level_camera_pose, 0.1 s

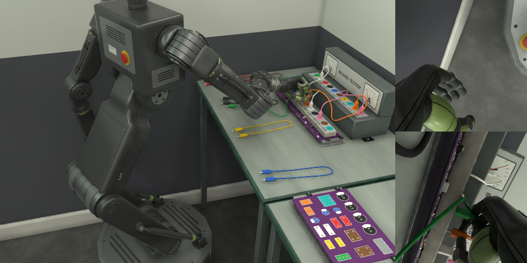R 445 800 1431, 73 27 -63, 67 -12 73, 0, tips 16 35 106, 19 55 107, 7 45 63, -10 43 56, -22 41 51. L -523 1230 1412, -33 65 -68, 6 -71 -71, 36, tips 15 -21 124, 21 -72 126, 4 -73 125, -12 -73 122, -27 -75 109. Base. Camera 1668, 0 55 83, 100 1 0
R611700608573527437567488573000t500500500i500500500m500500500r500500500l500500500 L369808603467565432506429429036t500500500i500500500m500500500r500500500l500500500 B500500500

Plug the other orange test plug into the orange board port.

R611701608572533439568486572000t505524484i505478484 L369807603467565432506429429037m500499500l500499500
